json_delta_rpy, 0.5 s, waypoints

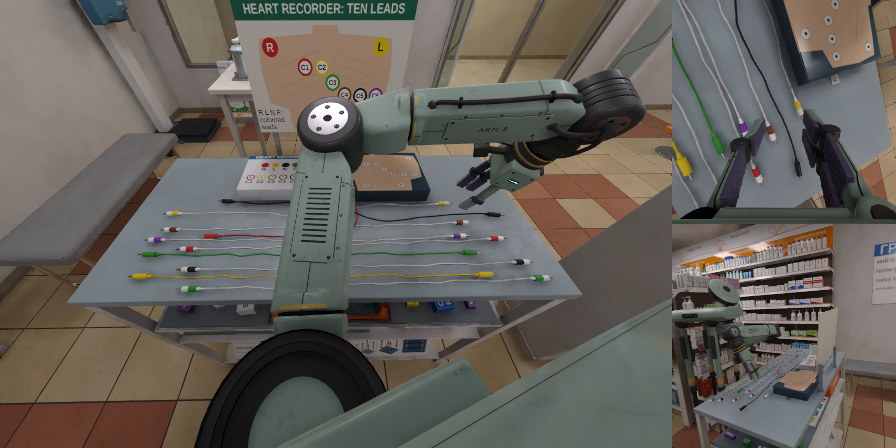R 488 -462 985, 37 3 -93, 74 -62 28, 48. Base. Camera 228 -27 1344, 60 -23 -76, -36 -93 0

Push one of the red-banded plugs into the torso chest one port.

{"arm": {"position": {"x": -83.7, "y": -62.8, "z": -21.5}, "rotation": {"roll": -2.1, "pitch": 20.2, "yaw": 17.7}}, "base": {"forward": -0.1, "left": -0.1, "turn_left": 0.0}}
